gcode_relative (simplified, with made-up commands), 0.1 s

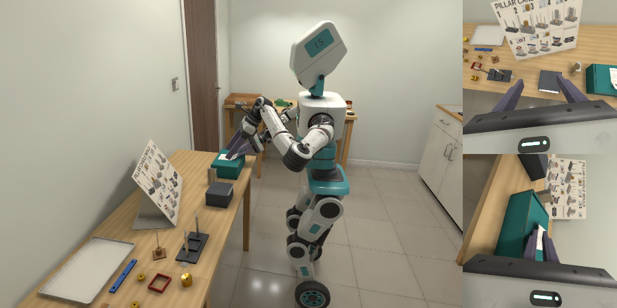R 480 -62 105, 76 52 -38, 47 -4 88, 13. L 456 313 291, 56 10 -82, 17 -98 0, 89. Base. Camera 250 1441 810, 15 -89 -42, -99 -16 -1

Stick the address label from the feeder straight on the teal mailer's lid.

G4 P0
